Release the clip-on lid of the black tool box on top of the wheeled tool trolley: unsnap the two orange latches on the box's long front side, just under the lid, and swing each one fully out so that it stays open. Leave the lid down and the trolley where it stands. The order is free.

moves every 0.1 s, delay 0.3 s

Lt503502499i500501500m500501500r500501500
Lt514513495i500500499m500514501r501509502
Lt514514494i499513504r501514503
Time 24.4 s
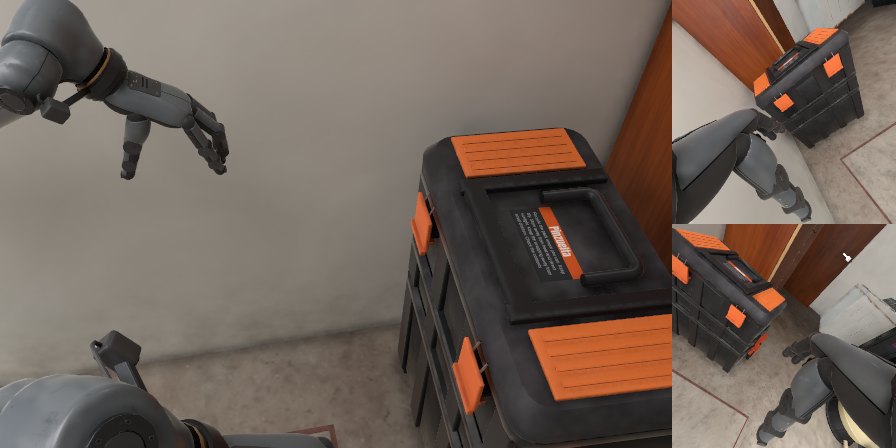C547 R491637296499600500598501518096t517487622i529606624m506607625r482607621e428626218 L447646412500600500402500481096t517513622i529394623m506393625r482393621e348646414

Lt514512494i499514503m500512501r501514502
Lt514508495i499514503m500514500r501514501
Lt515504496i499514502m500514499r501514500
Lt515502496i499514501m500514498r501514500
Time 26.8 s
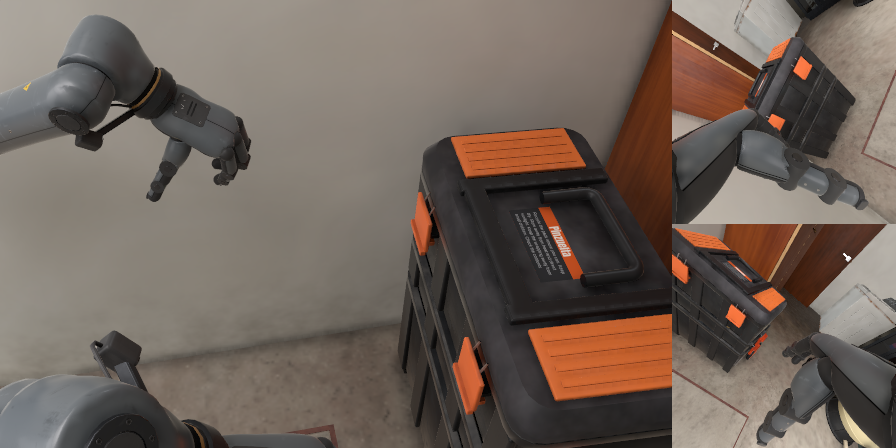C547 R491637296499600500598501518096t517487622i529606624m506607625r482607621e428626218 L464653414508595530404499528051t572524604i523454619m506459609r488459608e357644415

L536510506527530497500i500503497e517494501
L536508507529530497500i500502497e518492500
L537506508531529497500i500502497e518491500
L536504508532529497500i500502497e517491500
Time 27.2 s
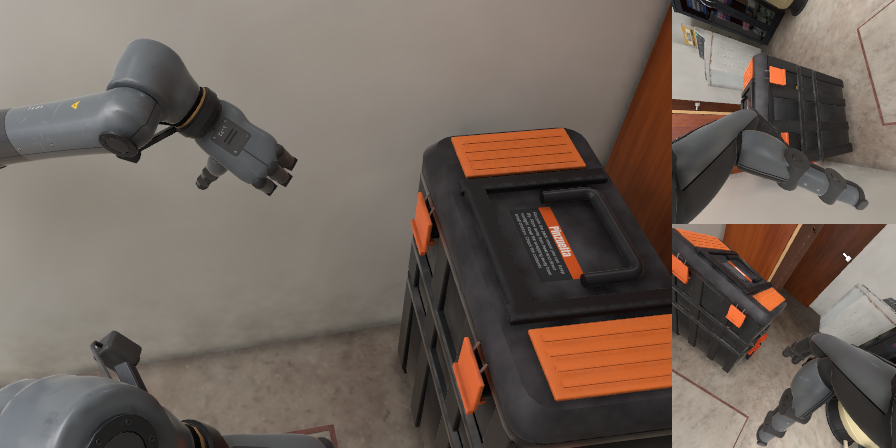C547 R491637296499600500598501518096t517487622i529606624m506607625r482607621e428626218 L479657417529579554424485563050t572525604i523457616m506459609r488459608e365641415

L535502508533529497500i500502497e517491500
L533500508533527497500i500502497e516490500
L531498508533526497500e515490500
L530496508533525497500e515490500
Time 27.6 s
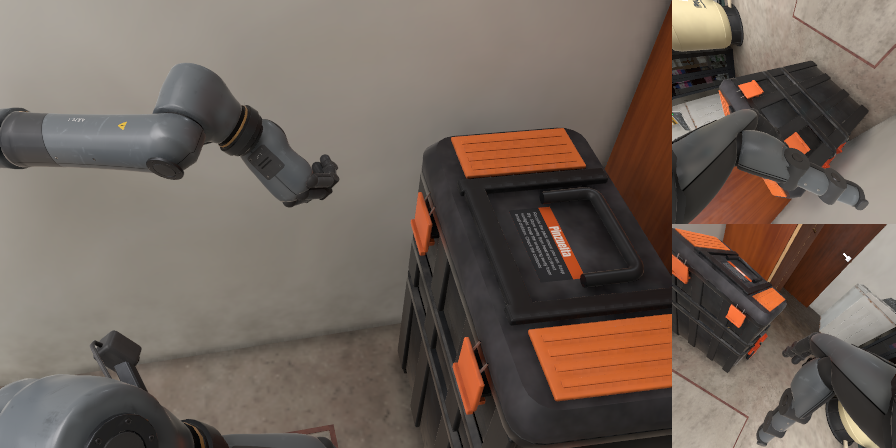C547 R491637296499600500598501518096t517487622i529606624m506607625r482607621e428626218 L497659421559549564455453576048t572525604i523460612m506459609r488459608e373637415

L527495507532523498500e514490500
L523494506530520498500e512490500
L520493506528518498500e511491499
L518492505526517499500e510491499
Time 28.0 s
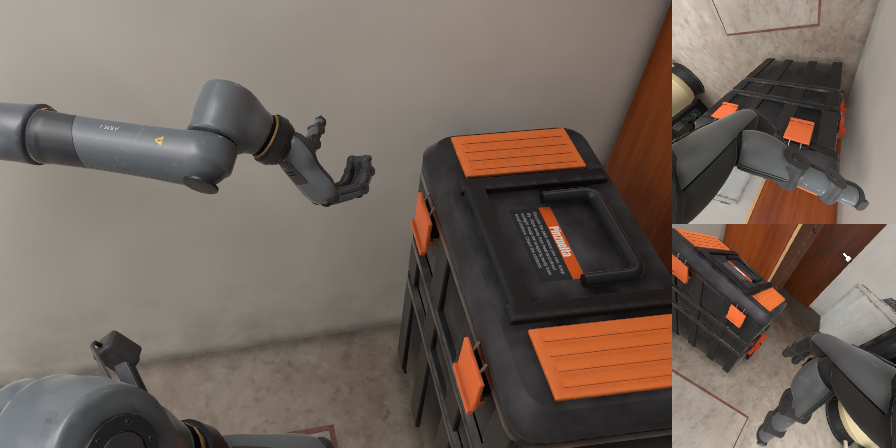C547 R491637296499600500598501518096t517487622i529606624m506607625r482607621e428626218 L512657423584516552480420557048t572525604i523462610m506459609r488459608e380633415

L515492504524515499500e509493499
L512493504521512499500
L509495503517509500500
L507495503513507500500
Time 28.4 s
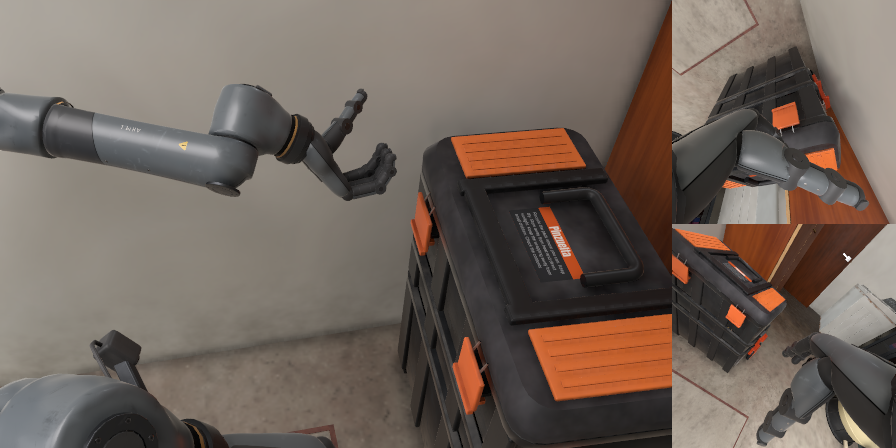C547 R491637296499600500598501518096t517487622i529606624m506607625r482607621e428626218 L521653425596496529489403523048t572525604i523462610m506459609r488459608e385629415

L505497502509505500500
L502498501505503499500
hold
L500500500500500500500
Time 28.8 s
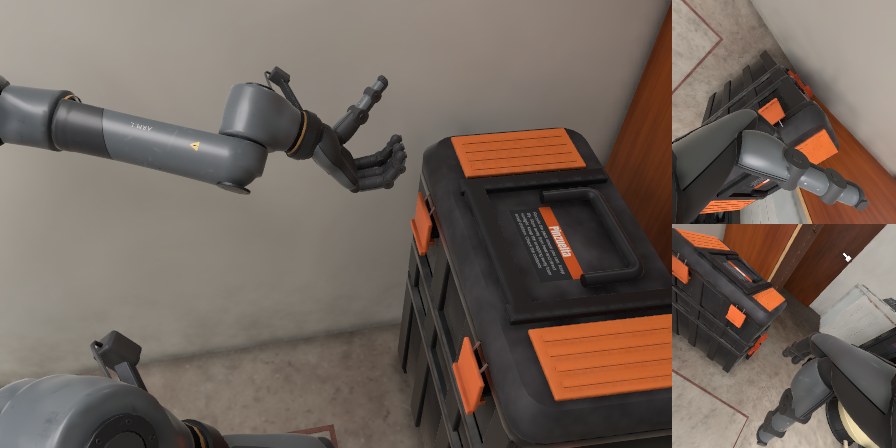C547 R491637296499600500598501518096t517487622i529606624m506607625r482607621e428626218 L525651425598490514490401501048t572525604i523462610m506459609r488459608e388626415

hold
hold
hold
R500502500 L500502500e500505499
R500507500e500507500 L500507500e500510499
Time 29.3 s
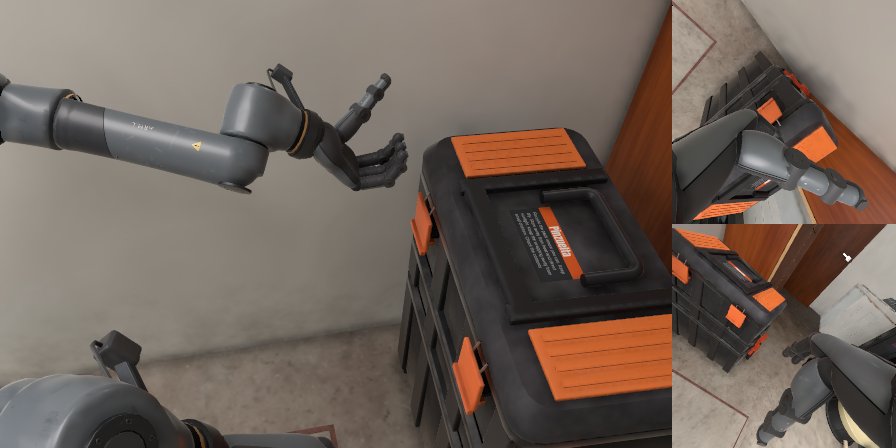C547 R491637296499600500598501518096t517487622i529606624m506607625r482607621e428626218 L526650425599489512490401499048t572525604i523462610m506459609r488459608e388625415

R500512500e500512500 L500513500e500513500
R500516500e500517500 L500517500e500517500
R500521500e500521500 L500520500e500520500
R500525500e499523500 L500524500e500523499
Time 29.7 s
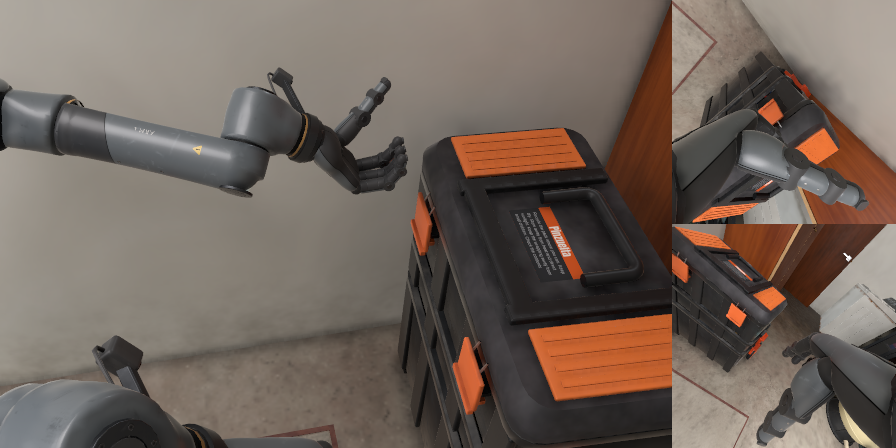C547 R491639296499600500598501518096t517487622i529606624m506607625r482607621e428627218 L526653425599489512490401499048t572525604i523462610m506459609r488459608e388627415

R500526500e498523499 L500526500e500523499
R500523500e499522499 L499524500e500522499
R500520500e500520500 L500520500e500521500
R500519500e500520500 L500519500e500520500
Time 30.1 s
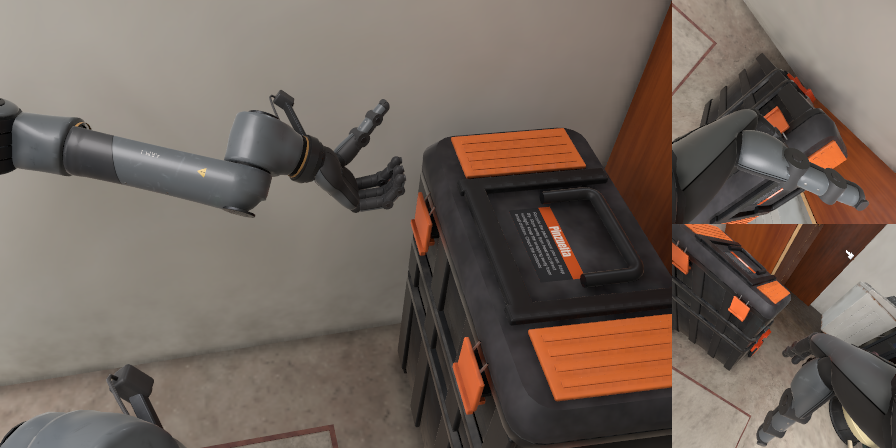C547 R491649296499600500598501518096t517487622i529606624m506607625r482607621e428636218 L526663425599489512490401499048t572525604i523462610m506459609r488459608e388636414

R500519500e500520500 L500519500e500519500
R500520500e500520500 L500519500e500519500
R499519500e500520500 L500518500e500520500
R499520499e500520499 L500520500e500521500
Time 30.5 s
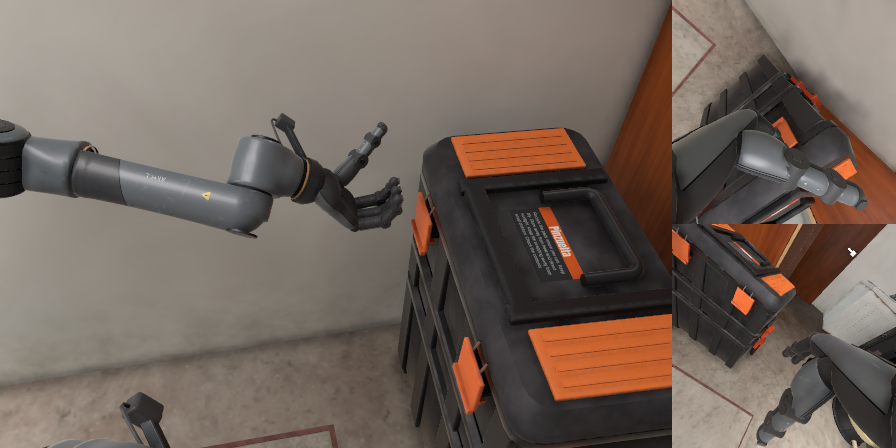C547 R491658296499600500598501518096t517487622i529606624m506607625r482607621e428645217 L525672426599489512490401499048t572525604i523462610m506459609r488459608e388645414

R500521500e500521500 L500521499e500521500
R500520500e500520500 L500520500e500520500
R500519500e500520500 L500519500e500520500
R500520500e500520500 L499520500e500521500
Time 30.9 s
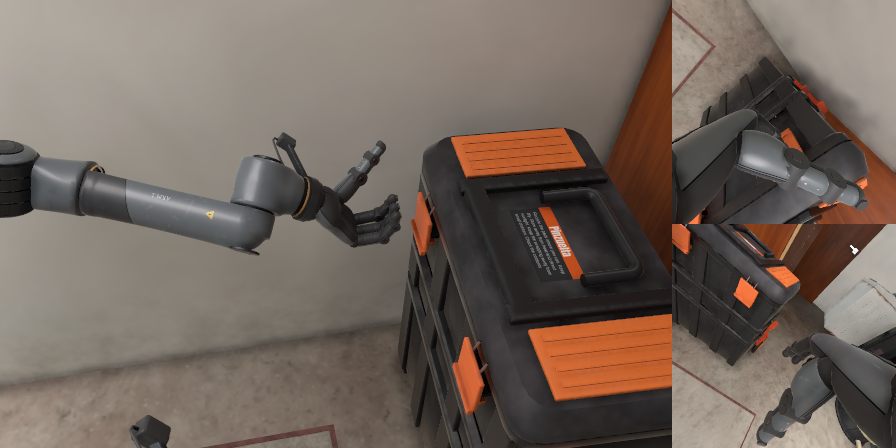C547 R491667296499600500598501518096t517487622i529606624m506607625r482607621e428654217 L526681426599489512490401499048t572525604i523462610m506459609r488459608e388654414

R500519500e500519500 L500519500e500519501
R500520500e500520500 L500520500e500520500
R500519500e500520500 L500519500e500520500
R500519500e500520500 L500520500e500520500
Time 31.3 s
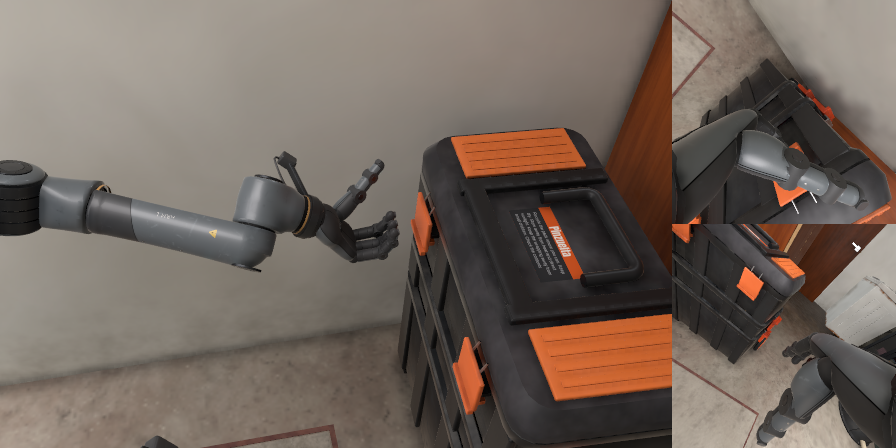C547 R491676296499600500598501518096t517487622i529606624m506607625r482607621e428663217 L525690426599490512490401499048t572525604i523462610m506459609r488459608e388663414

R500520500e500520500 L500520500e500520500
R500519500e500520500 L500519500e500520500
R500519500e500520500 L500518500e500519500
R500517500e501519500 L500517499e500518501
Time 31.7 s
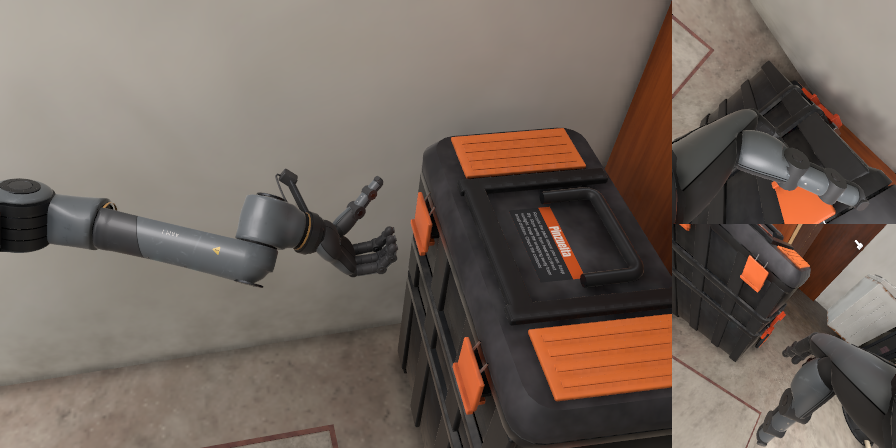C547 R491685296499600500598501518096t517487622i529606624m506607625r482607621e428672217 L526699426599489512490401499048t572525604i523462610m506459609r488459608e388672414

R500513500e502516501 L500513500e500516502
R500507500e501510500 L500507500e500511501
hold
hold
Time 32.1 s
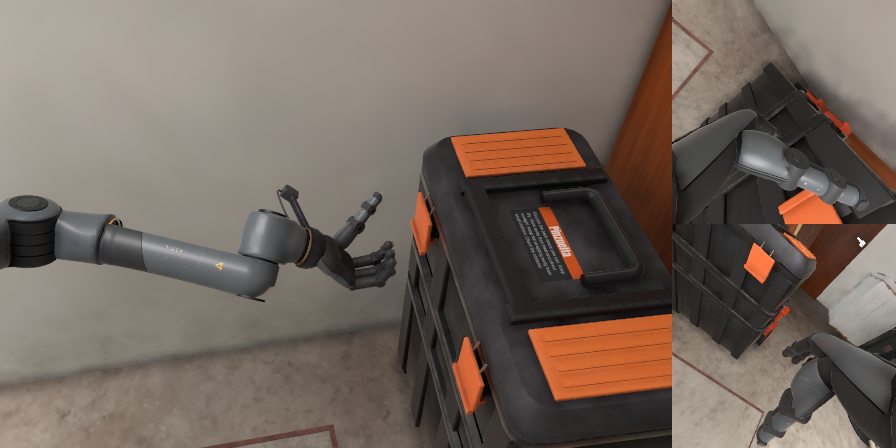C547 R491693296499600500598501518096t517487622i529606624m506607625r482607621e428681218 L526707425599490512490401499048t572525604i523462610m506459609r488459608e388680414

hold
hold
hold
L511495502500500501500
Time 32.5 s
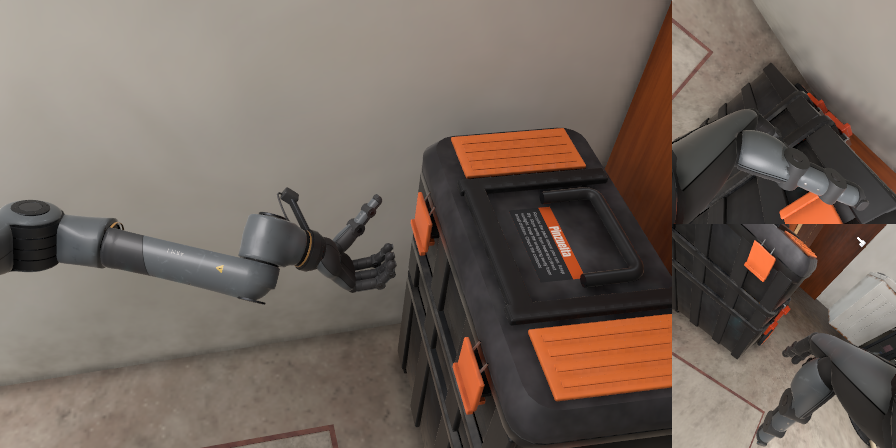C547 R491694296499600500598501518096t517487622i529606624m506607625r482607621e429683218 L526708425599489512489401499048t572525604i523462610m506459609r488459608e388683415

L522489503500500502500
L527486503500500502500
L526489503499500502500
L520490503
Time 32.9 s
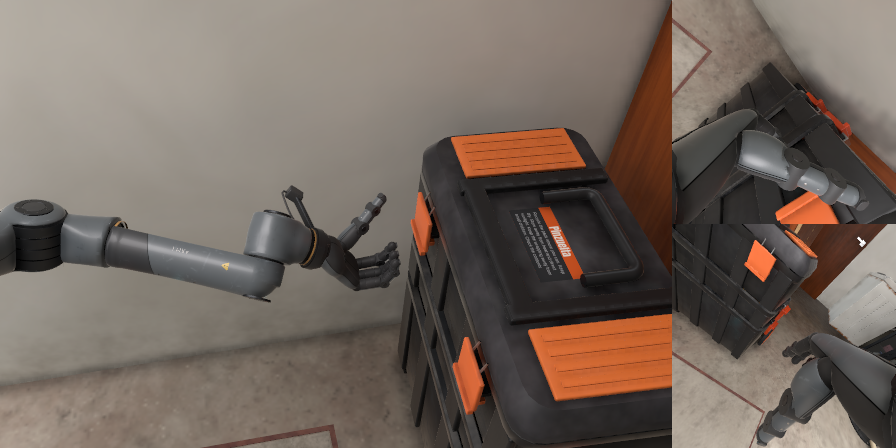C547 R491694296499600500598501518096t517487622i529606624m506607625r482607621e429683218 L529706426599490512490400499048t572525604i523462610m506459609r488459608e390682414

L513490502
L507489501
L504486500
L501485500500500501500
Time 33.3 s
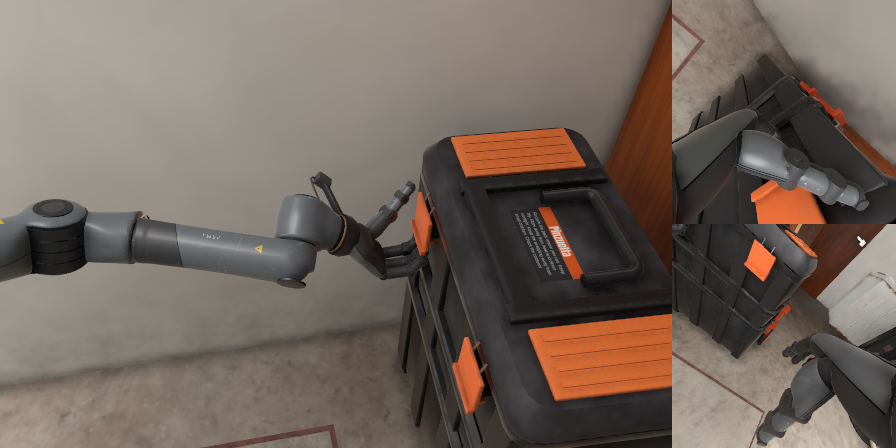C547 R491694296499600500598501518096t517487622i529606624m506607625r482607621e428683218 L539702427599493512493400500048t572525604i523462610m506459609r488459608e402675407

L499487501500500503500
L498492500500499508500
L497497499500499512500i500501499
L494497499500500514500i500502498
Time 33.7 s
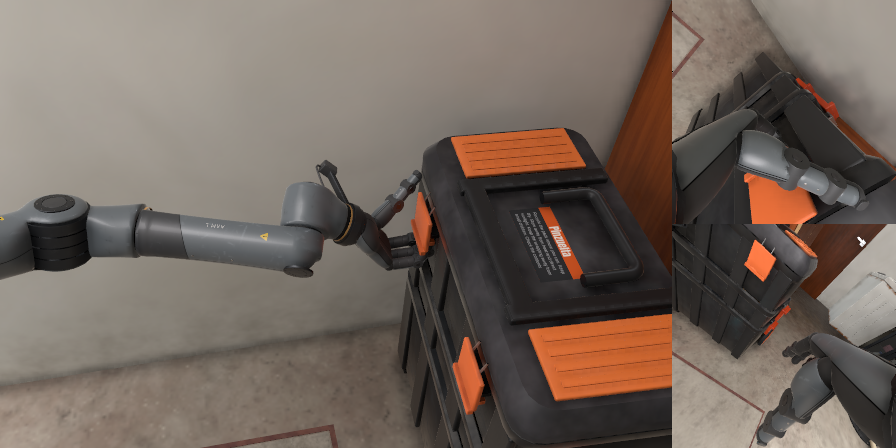C547 R491694296499600500598501518096t517487622i529606624m506607625r482607621e429683218 L540696427599494512494400500048t572525604i523462610m506459609r488459608e404672406

L491497499500500516500i500504496r500501499
L488497498501499517500t499500500i500507494r500501498
L490497498502499516500t499500501
L490496498501499516500i499507496
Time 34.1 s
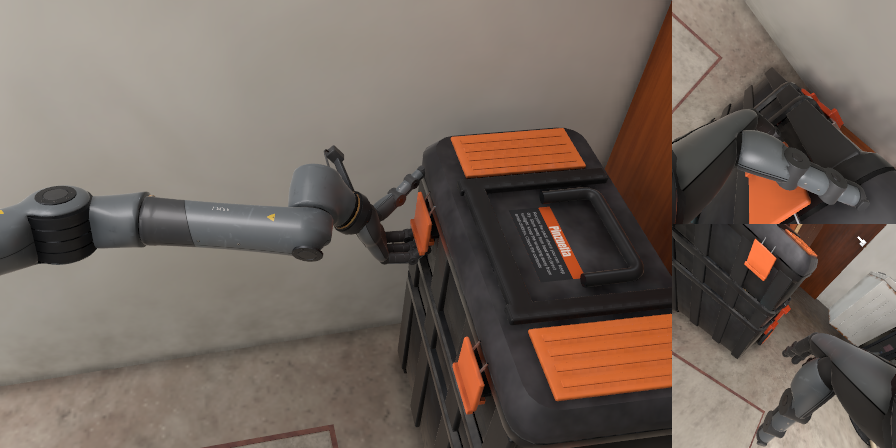C547 R491694296499600500598501518096t517487622i529606624m506607625r482607621e428683218 L539696427598512513512401499049t573525603i523461610m506459610r488459609e407667404

L490495498501499514500r500500501
L487495498501500509500t500504498i500502500
L484496498t500503498i500496504
L482493498498500499500i501491506
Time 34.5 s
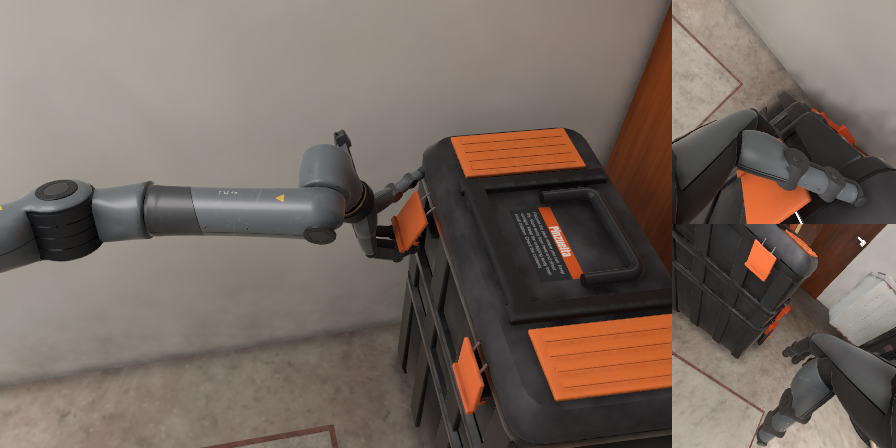C547 R491694296499600500598501518096t517487622i529606624m506607625r482607621e429683218 L534695426593534514535406498043t572522605i523466606m506459609r488460607e411660401

L482490497496500497500
L484488498496500495500i501493503
L487488499496500494500i500498500
L491490499497501494500i500502498
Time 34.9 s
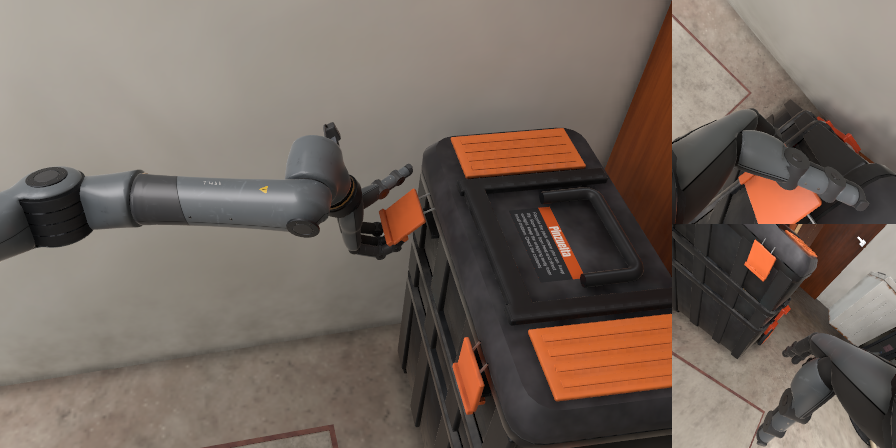C547 R491694296499600500598501518096t517487622i529606624m506607625r482607621e428683218 L527693425591538514538408499049t572525604i523461611m506459609r488460608e407660406

L494491498498501495500i500504497r500499499
L496493499499500496500i500504498
L497494500
L498497500500500499500i500502499
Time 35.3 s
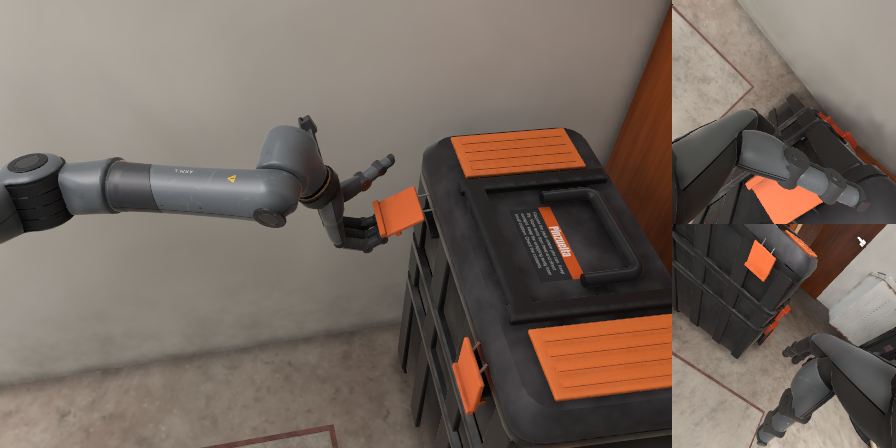C547 R491694296499600500598501518096t517487622i529606624m506607625r482607621e428683218 L522687425594531512531405503050t572525603i523459611m506459609r488459608e398661415

Li500503498r500501500
L500499500i500504497
Li500505497r500501501
L499500499
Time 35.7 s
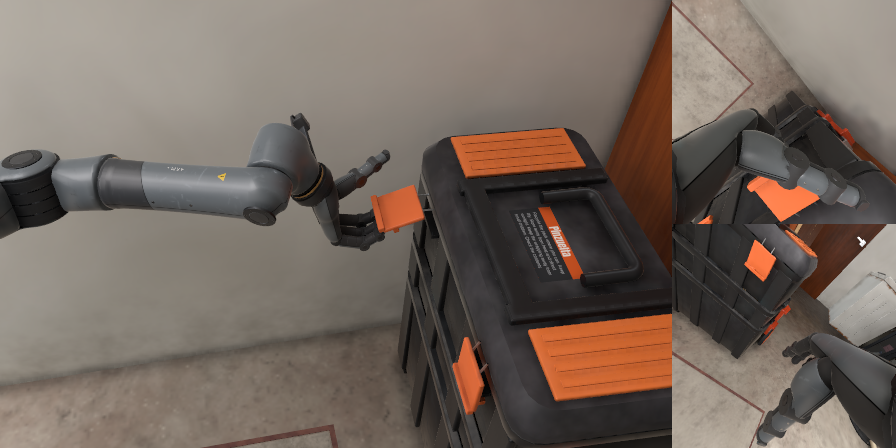C547 R491694296499600500598501518096t517487622i529606624m506607625r482607621e428683218 L521685425595528512528404504049t572525603i523461610m506459609r488458607e396661417

L494503496500501502500i500504497
L487505491500501504500
L482502480499500507500i500501497
L480499469498500509500i500498500
L486498459499500506500i500497502
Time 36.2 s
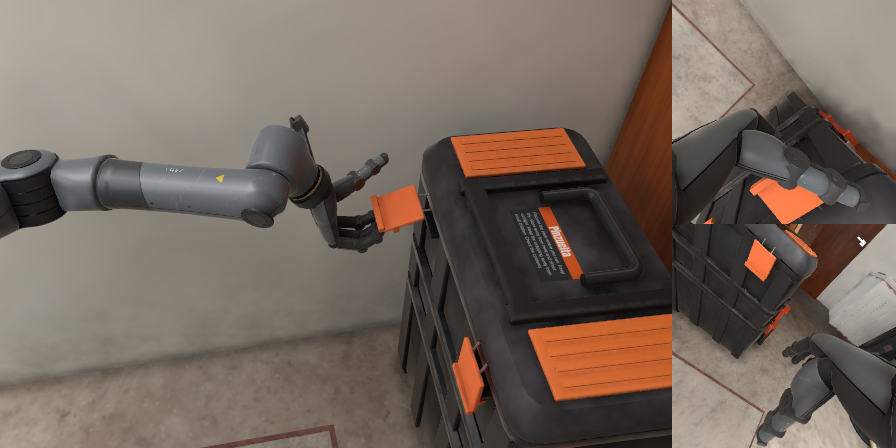C547 R491694296499600500598501518096t517487622i529606624m506607625r482607621e428683218 L519687424595530512530405503047t572525603i523464608m506459609r488459608e395661417

L493501453500500500500
L499507450501500494500i500498502
L503512451502500489500i500499501
L509519454502500485500
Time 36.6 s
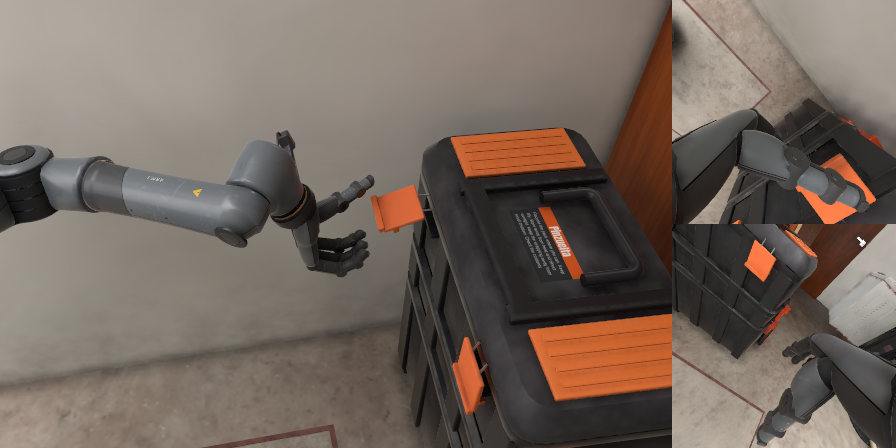C547 R491694296499600500598501518096t517487622i529606624m506607625r482607621e429683218 L512686409592538511537407505048t572526603i523463608m506459609r488459608e393661419

L514524457502500483500
L518528459502501483500
L521529461502501484500
L524527463502501486500
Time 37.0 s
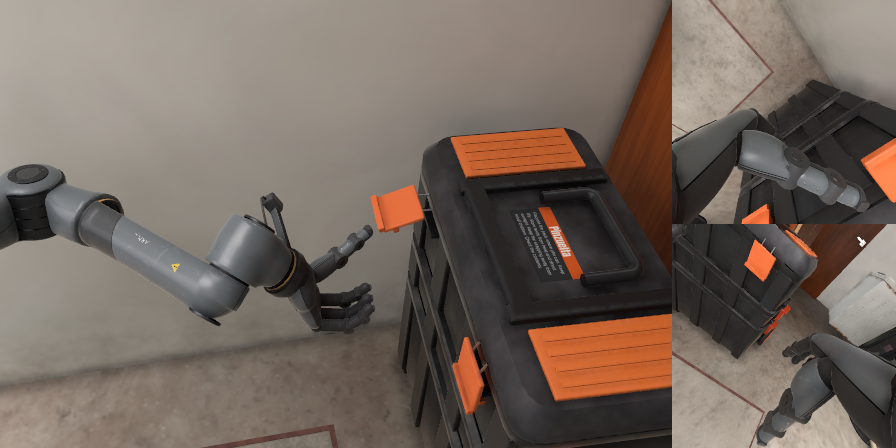C547 R491694296499600500598501518096t517487622i529606624m506607625r482607621e428683218 L514692388597520513520402502048t572526603i523462609m506459609r488460608e394668417

L526525465502500488500
L526518467502500491500
L523512471501501494500
L517506479
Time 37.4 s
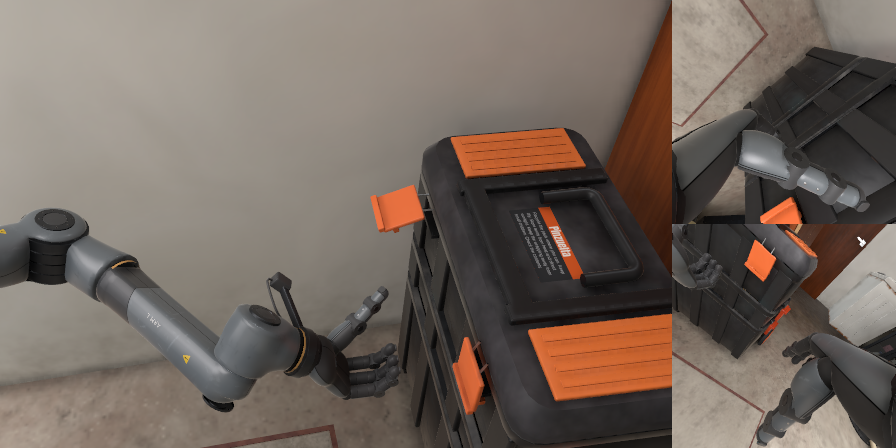C547 R491694296499600500598501518096t517487622i529606624m506607625r482607621e429683218 L524703371599497512497400500048t572525603i523462609m506459609r488460608e400680407

L511504487
L506500494
hold
hold
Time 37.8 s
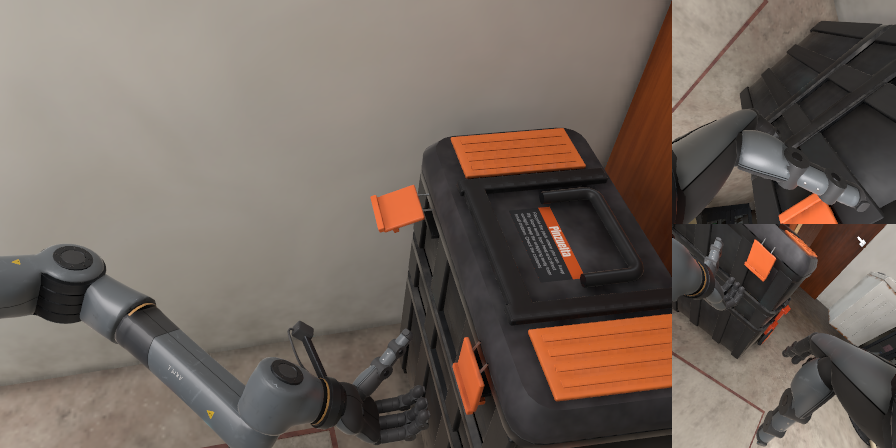C547 R491694296499600500598501518096t517487622i529606624m506607625r482607621e428683218 L533708359599490512490401499048t572525603i523462609m506459609r488460608e407685394

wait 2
L512494502500499500500
L523488503500499501500
L527486503500500502500
L525488504500500502500
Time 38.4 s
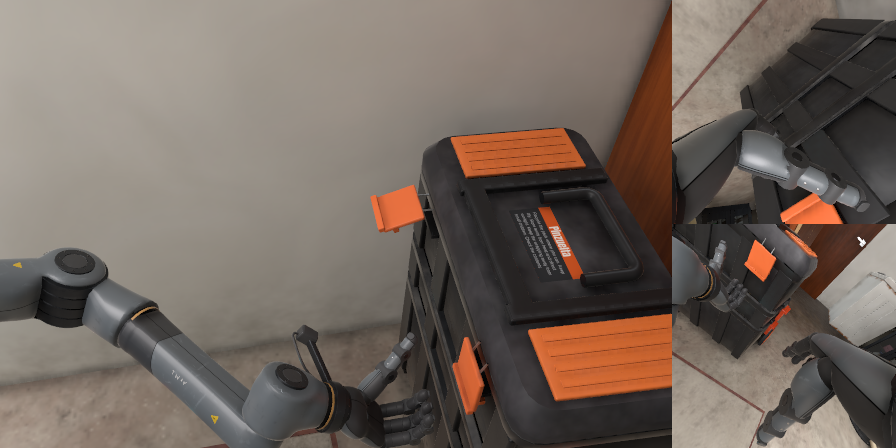C547 R491694296499600500598501518096t517487622i529606624m506607625r482607621e429683218 L534708358599490512490401499048t572525603i523462609m506459609r488460608e408685392

L520489503
L513490502
L507488501
L503486501
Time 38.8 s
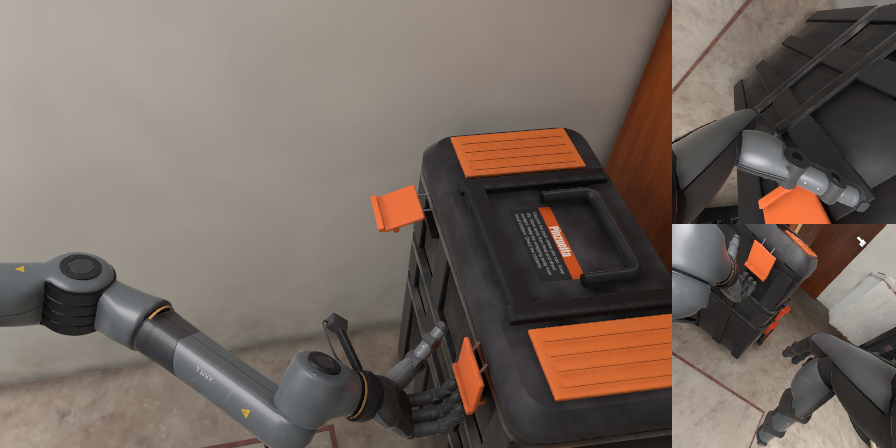C547 R491694296499600500598501518096t517487622i529606624m506607625r482607621e428683218 L545703360599492512492400499048t572525603i523462609m506459609r488460608e415679384

L501485500500500501500
L501484501500500503500t498501501
L499491500499500508500t498500501
L497497500498500512500t499500500
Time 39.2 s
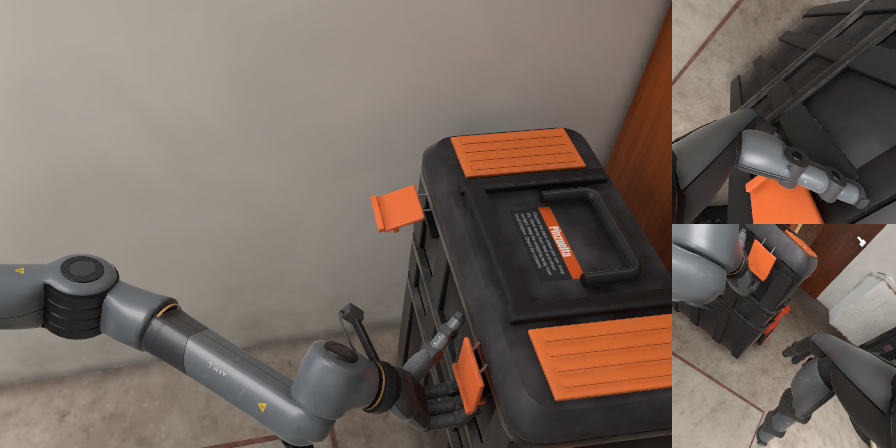C547 R491694296499600500598501518096t517487622i529606624m506607625r482607621e428683218 L548699360599492513493400499046t573523604i523462609m506459609r488460608e417676381

L494497500498500514500
L491497499498500516500t501500500i500503498r500500499
L488497498498500517500t501500500i500506496r500501498
L488497498497500517500i499507496r500501497
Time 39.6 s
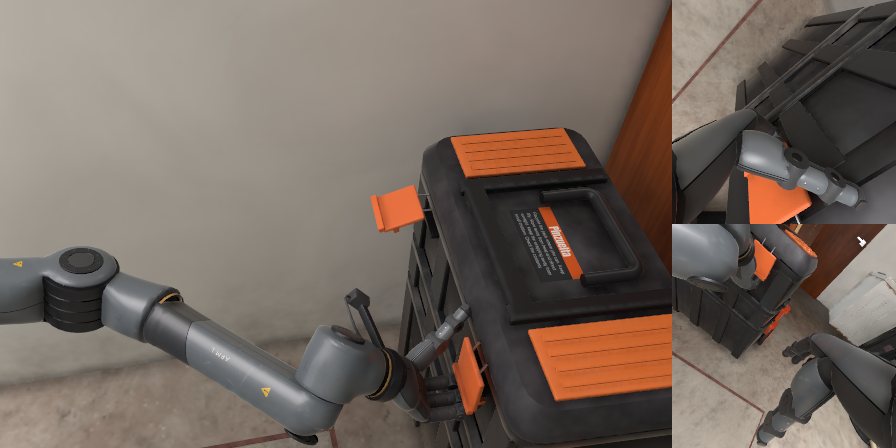C547 R491694296499600500598501518096t517487622i529606624m506607625r482607621e428683218 L548695360599503513503400500049t571525604i523461610m506459609r488459609e419671380

L490497498497500516500t499501500i499507495r500500499
L489495498498500515500i500507495r500500501
L487496498499500510500t498501500i500503496
L484496498t499501500i500497500
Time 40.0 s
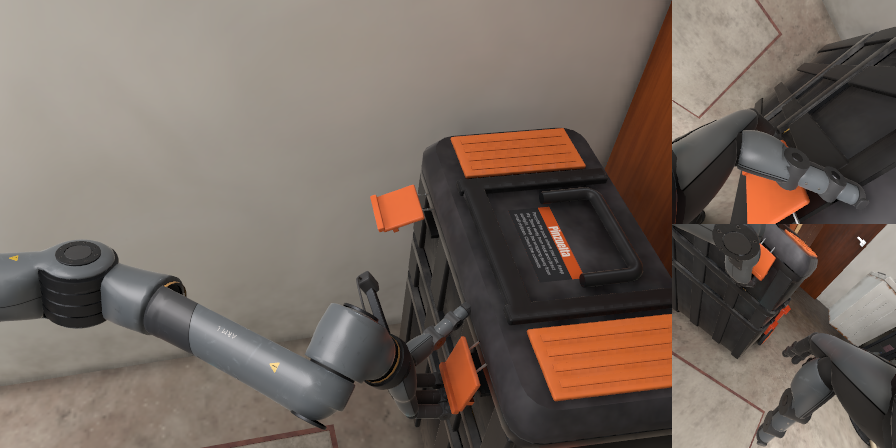C547 R491694296499600500598501518096t517487622i529606624m506607625r482607621e429683218 L544696360596527513526404503047t573524604i523462610m506459609r488460607e421665377

L482493498500500500500i501493503
L482490498500500497500t501500500i501492505
L484488498501500494500i501490507
L487488498501500494500i500495505
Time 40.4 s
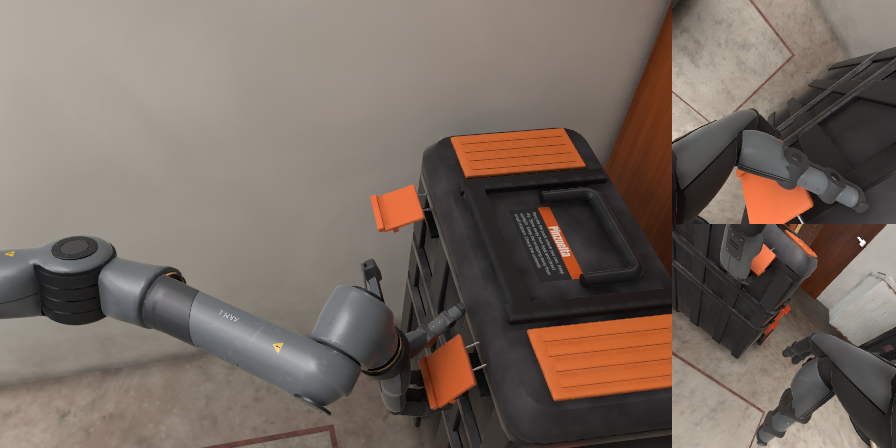C547 R491694296499600500598501518096t517487622i529606624m506607625r482607621e428683218 L538694359591540512540408505046t571526604i523467605m506459609r488459608e422662377

L491489498500500495500i500501501
L494490499500500495500i500505497r500500499
L496493500501500496500i500505496
L498495499i500503498
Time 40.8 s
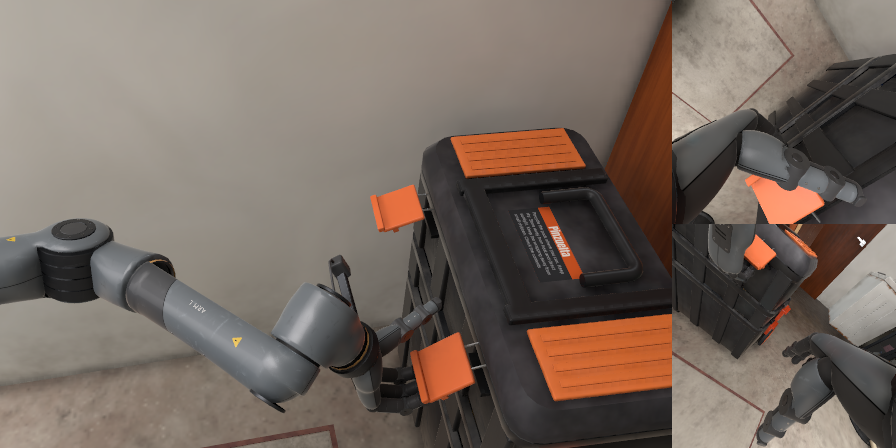C547 R491694296499600500598501518096t517487622i529606624m506607625r482607621e428683218 L531689358593533512533406504048t572522605i523456613m506459609r488459608e418665388

L499497500500500499500i500503499
Li500503499
Li500504498
Li500504497
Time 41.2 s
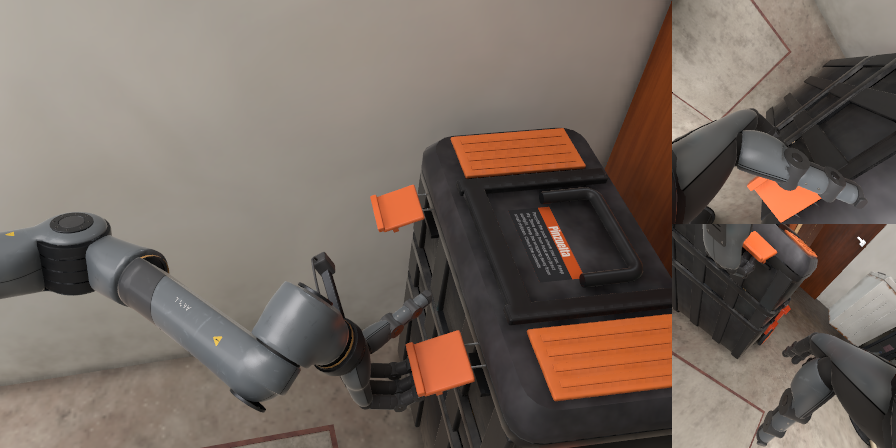C547 R491694296499600500598501518096t517487622i529606624m506607625r482607621e428683218 L529685358595528512528404503047t572524605i523461610m506459609r488459608e416666391

L500499500i500504496r500500501
L495503499501501497500
L487507498501501494500i500503496
L476508496501500492500
L468506495502500490500i500499500
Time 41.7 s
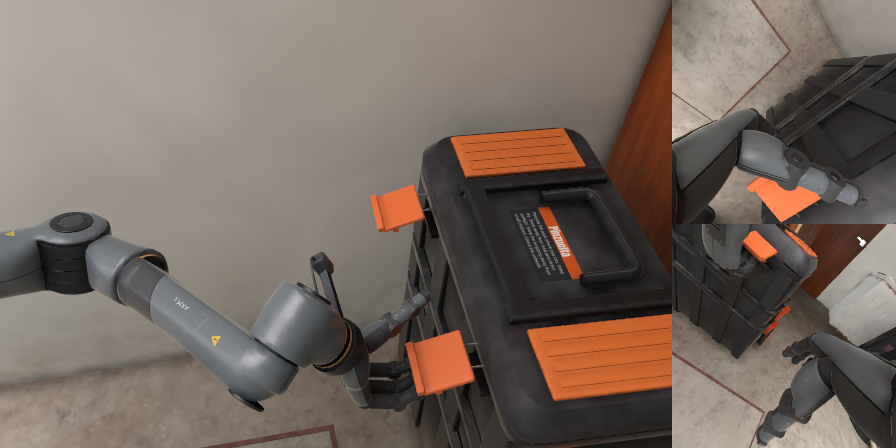C547 R491694296499600500598501518096t517487622i529606624m506607625r482607621e428683218 L529685358595528512527404504047t572524604i523463609m506459609r488459608e416666391

L468507495502500489500i500498503
L472508496501500489500i500497503
L483505497
Li500499501
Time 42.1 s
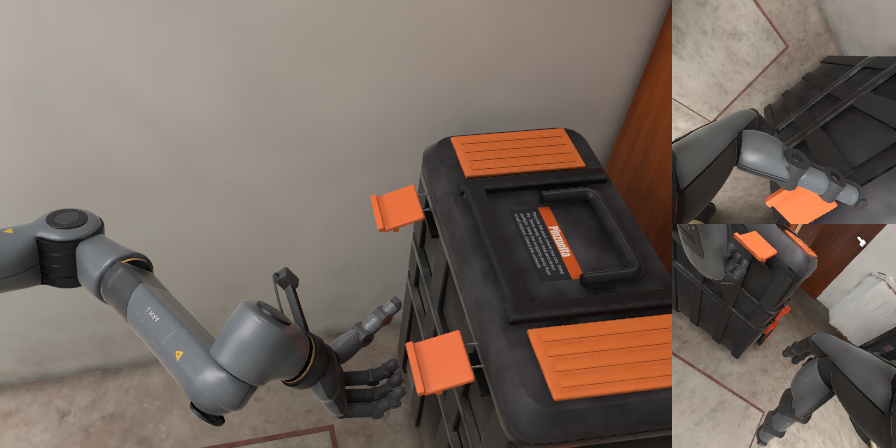C547 R491694296499600500598501518096t517487622i529606624m506607625r482607621e428683218 L519687357598515512515401502046t572524604i523465606m506459609r488459608e409672399

hold
hold
L495503500501500497500t485494510i501481511m500483509r499483508
L490506499501500494500t451479519i504451516m500455514r496449513
